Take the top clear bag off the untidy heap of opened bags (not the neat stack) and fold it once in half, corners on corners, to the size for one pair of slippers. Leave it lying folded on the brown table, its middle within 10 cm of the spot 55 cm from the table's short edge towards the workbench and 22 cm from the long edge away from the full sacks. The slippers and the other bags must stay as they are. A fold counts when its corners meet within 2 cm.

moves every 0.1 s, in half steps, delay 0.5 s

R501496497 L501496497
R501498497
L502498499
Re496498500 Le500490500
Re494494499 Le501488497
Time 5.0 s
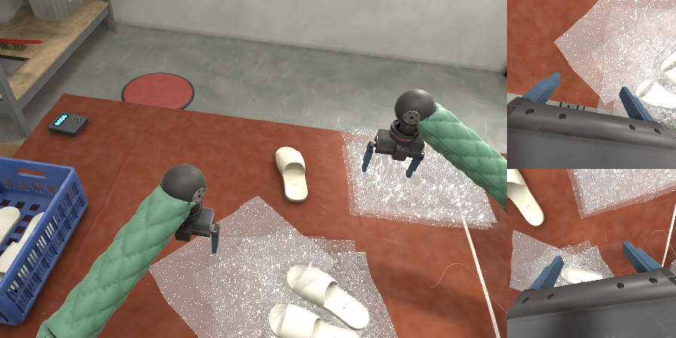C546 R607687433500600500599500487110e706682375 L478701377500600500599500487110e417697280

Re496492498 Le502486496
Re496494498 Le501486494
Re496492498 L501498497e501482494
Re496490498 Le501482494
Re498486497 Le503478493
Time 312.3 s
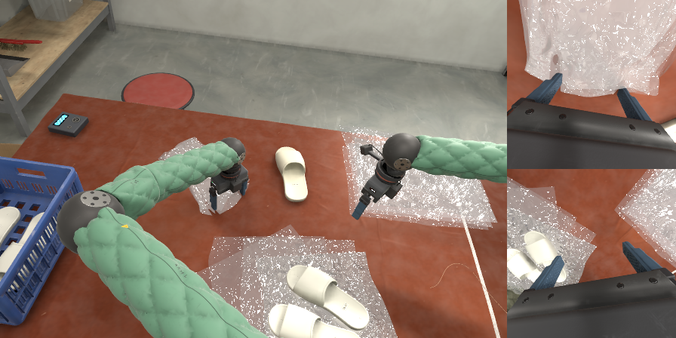C546 R595703417492599507570501572109e719633373 L498749454499600499580501561103e440646351

L468502562501488502500
L470502558501488502500
L473502559501488502500
L477502554501488502500e560522548
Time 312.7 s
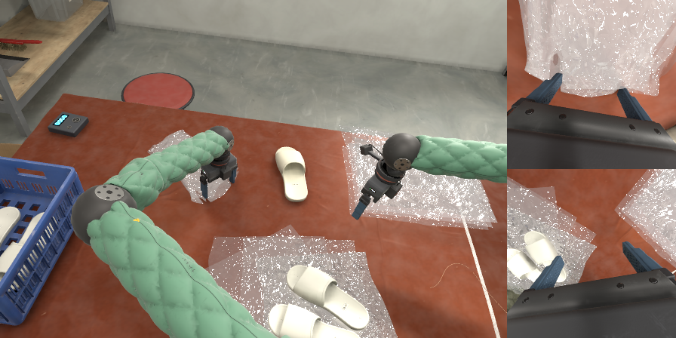C546 R595703417492599507570501572109e719633373 L489749467500600499576501566103e445647356

L479502550501488502500
L481502549501488502500
L485502540501490502500
L488502531500492500500
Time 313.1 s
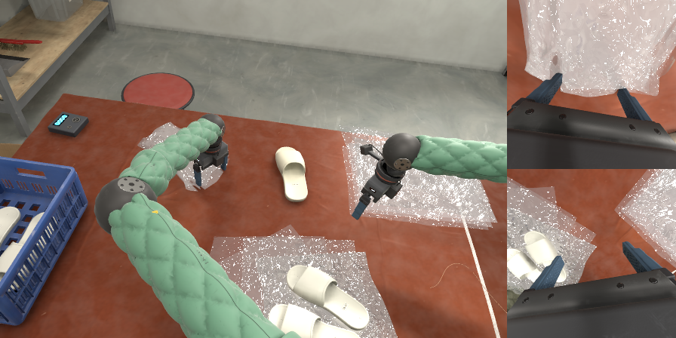C546 R595703417492599507570501572109e719633373 L482749480499600499570501572103e452649364

L493502516
hold
hold
L501502497501500502500
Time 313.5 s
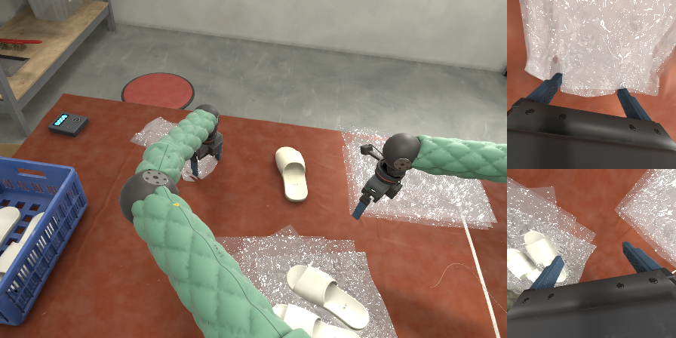C546 R595703417492599507570501572109e719633373 L477749492499600499563501578103e461652371

hold
hold
hold
hold
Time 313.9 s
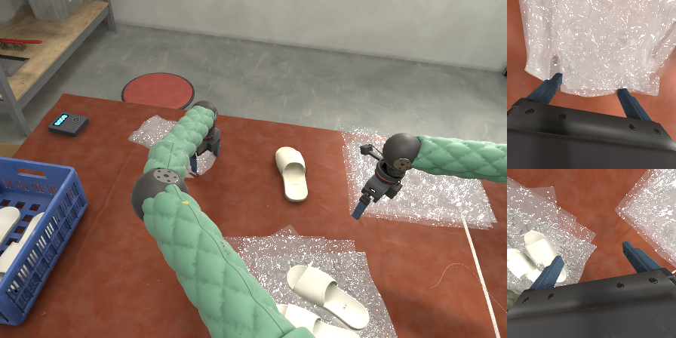C546 R595703417492599507570501572109e719633373 L476749495500600499561501579103e466654374

hold
L501500497
L501492497
L501480497
L501458497
L504442500501500502503e516482511
L521450515506494506500
L540466534509490511505
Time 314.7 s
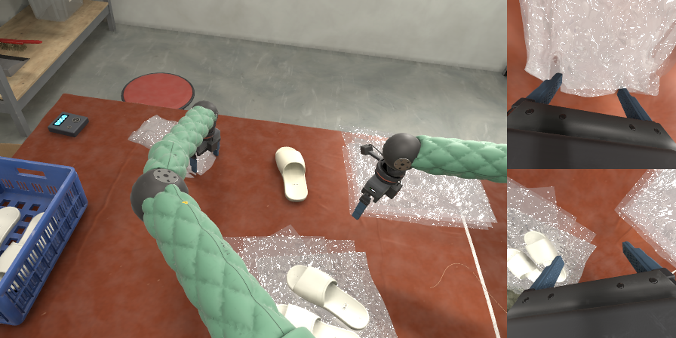C546 R595703417492599507570501572109e719633373 L476749495499600500561501579103e466654374

L549478542508488514500
L548480543509488515500
L544478541511488514500
L541476536510488513500
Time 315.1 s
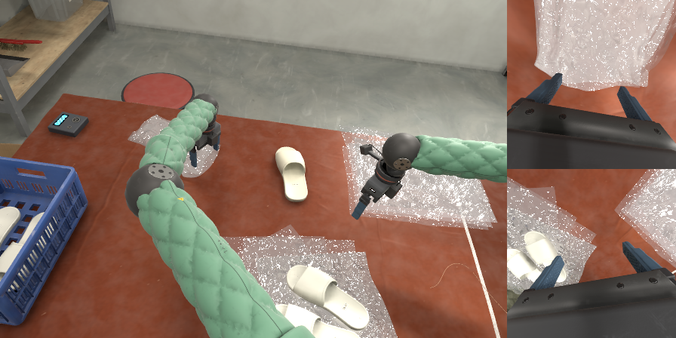C546 R595703417492599507570501572109e719632373 L476741496498600500560501580103e464650374

L527482521508492509500
hold
hold
L501494497
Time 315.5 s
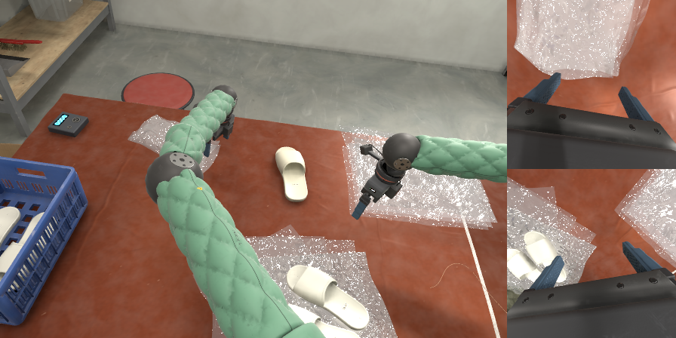C546 R595704417492599507570501572109e719633373 L486737506488599507553501585108e473647380

R502498499 L501494494501502502500
L500488469504514507500e480492491
Re493510504 L498484443510526513500e441470466
L495480428516530514500e426468452
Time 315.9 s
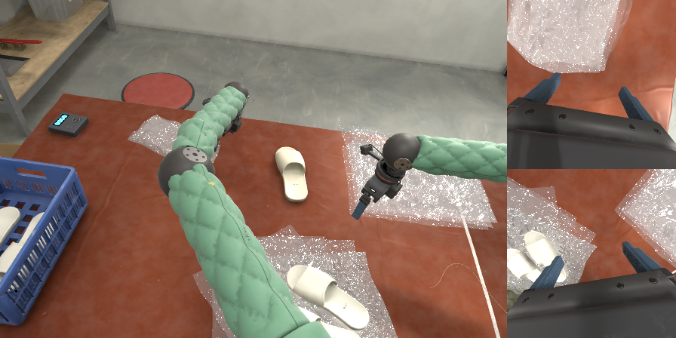C546 R595703417492599507570501572109e719632373 L490735510482598510549500587108e479646383

L498480428516530514500
L498484428514532515500
L500484432512532516500
R502498499 L500484432513532513500e448492454
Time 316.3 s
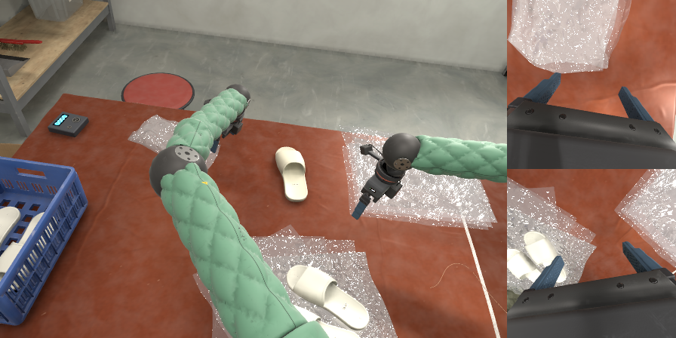C546 R595704417492599507570501572109e719633373 L490734506479597514555500583108e475643381

L502484435512528512500e454494456
L502488457507518507500e476500477
L502494485e506502506
Le513504513
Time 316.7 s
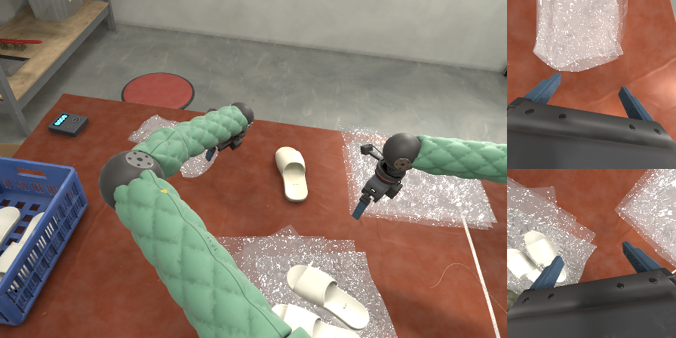C546 R595703417492599507570501572109e719633373 L490730491474591531574498567108e456635367

L503498501
hold
L501494497
L501494497
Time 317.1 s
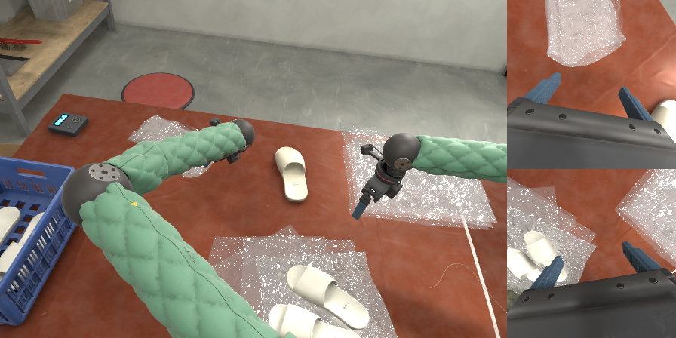C546 R595703417492599507570501572109e719633373 L490728480473587542584500554108e445632356

L507482484
L517460459
L525444442
L527438437e480486475
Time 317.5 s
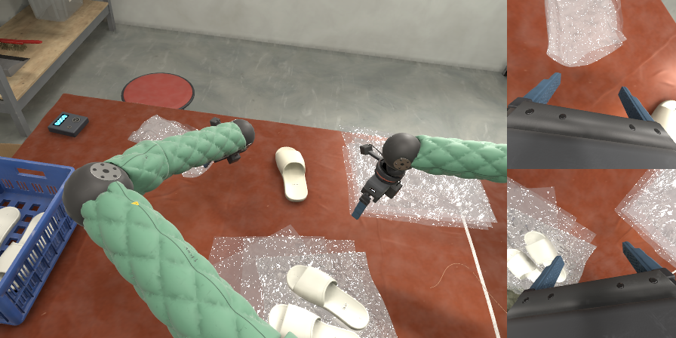C546 R595703417492599507570501572109e719633373 L490728480473587541584500554108e445632356

R501496497 L527440437e485482479
L527442437e485486479
L527442437e487486480
L525442438
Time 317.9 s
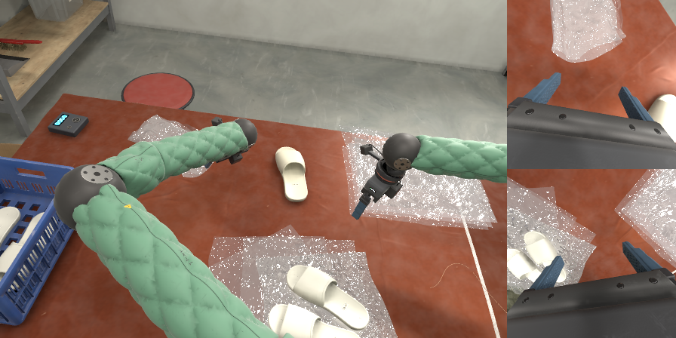C546 R595703417492599507570501572109e719633373 L492723475473587541584500554108e443631353

L522452451
L511476477
hold
hold
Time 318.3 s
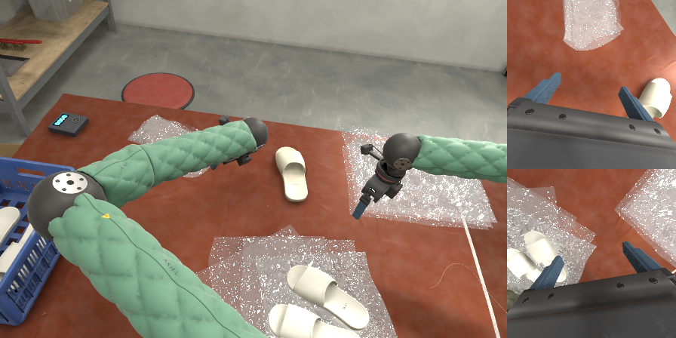C546 R595703417492599507570501572109e719633373 L498711461473587542584500554108e437627345

hold
L501494497501500502500
hold
hold
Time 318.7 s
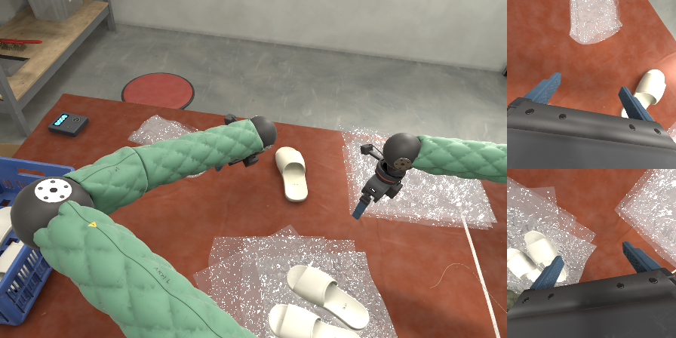C546 R595703417492599507570501572109e719633373 L502703453473587542584500554108e434625340

hold
hold
hold
hold
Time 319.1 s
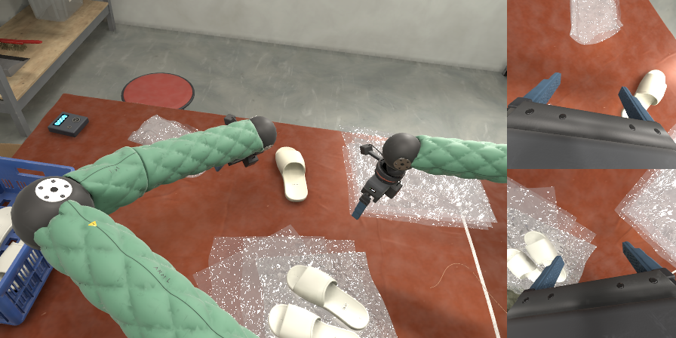C546 R595703417492599507570501572109e719633373 L502704453473587542584501554108e434625340

hold
hold
hold
hold
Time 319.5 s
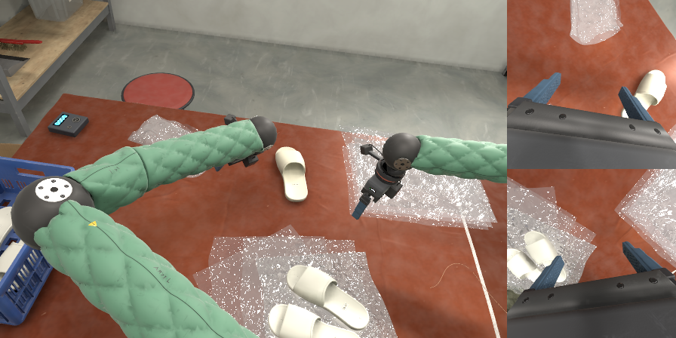C546 R595703417492599507570501572109e719633373 L502704454473587542584501554108e434625340

hold
hold
hold
hold
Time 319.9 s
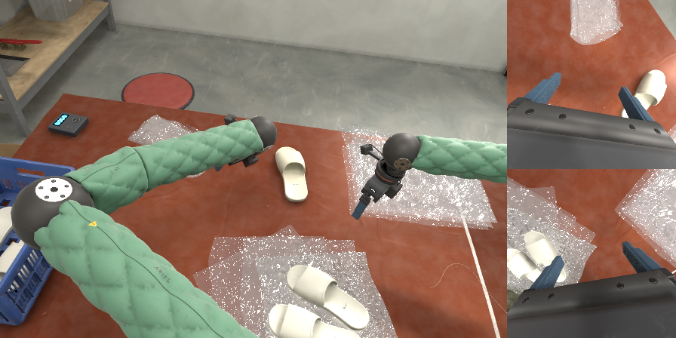C546 R595703417492599507570501572109e719633373 L502703454473587542584501554108e434625340

done
